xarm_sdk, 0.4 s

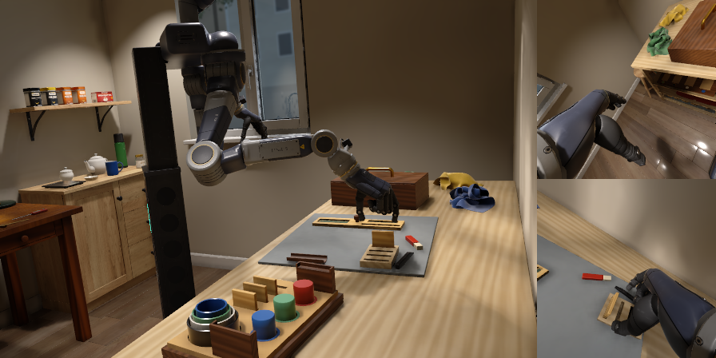R 367 -531 108, 12 15 -98, 73 -68 -1, 45, tips 15 6 125, 15 88 125, 6 44 74, -10 40 66, -21 39 59. L 306 333 264, 0 0 -100, -97 -25 0, 96, tips 15 12 123, 21 -106 124, 4 -106 125, -13 -107 122, -28 -104 102. Base. Camera -220 -1501 432, 29 94 -18, 95 -31 -9
right.set_servo_cartesian([367.5, -531.0, 108.5, -179.5, -11.1, 47.1])
right.set_gripper_position(398)
right.move_thumb(15.3, 6.0, 124.5)
right.move_index(14.9, 87.8, 125.3)
right.move_middle(6.3, 44.0, 74.2)
right.move_ring(-10.1, 39.9, 66.2)
right.move_little(-21.3, 39.4, 59.4)
left.set_servo_cartesian([306.4, 333.4, 264.4, 179.9, 0.1, -75.7])
left.set_gripper_position(850)
left.move_thumb(15.0, 12.0, 123.1)
left.move_index(21.1, -105.7, 124.2)
left.move_middle(4.0, -106.2, 125.3)
left.move_ring(-12.6, -106.9, 121.5)
left.move_little(-28.2, -104.4, 102.2)
base.move(0.0, 0.0, 0.0)

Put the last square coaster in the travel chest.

right.set_servo_cartesian([383.3, -525.5, 92.6, -179.6, -11.6, 47.5])
right.set_gripper_position(401)
right.move_thumb(15.3, 5.7, 124.5)
right.move_index(15.0, 88.0, 125.3)
right.move_middle(6.3, 44.0, 74.3)
right.move_ring(-10.3, 40.0, 65.5)
right.move_little(-20.6, 39.5, 59.7)
left.set_servo_cartesian([306.1, 333.5, 264.4, 179.9, 0.1, -75.7])
